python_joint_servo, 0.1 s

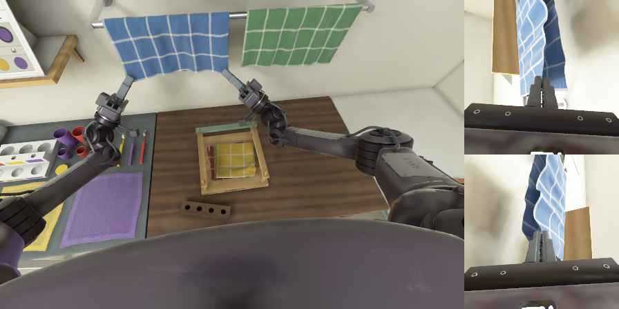R joints 52 32 -94 64 64 34 -55, 632 -61 1108, 47 71 53, -84 18 50, 2. L joints 41 40 -71 56 66 52 -38, 634 229 1115, 49 -66 57, 84 17 -52, 2. Torso joints 801. Base. Head -8 60. Camera 123 -9 1494, 49 -7 -87, -14 -99 0
right.servo_j([0.907, 0.552, -1.638, 1.117, 1.113, 0.586, -0.958])
right.gripper.move(0.002)
left.servo_j([0.710, 0.706, -1.246, 0.979, 1.160, 0.911, -0.661])
left.gripper.move(0.002)
torso.move(0.801)
base.move(0.000, 0.000, 0.000)
head.move(-0.138, 1.049)

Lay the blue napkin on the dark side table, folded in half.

right.servo_j([0.898, 0.580, -1.625, 1.160, 1.093, 0.604, -0.874])
right.gripper.move(0.003)
left.servo_j([0.702, 0.743, -1.245, 1.021, 1.133, 0.936, -0.588])
left.gripper.move(0.003)
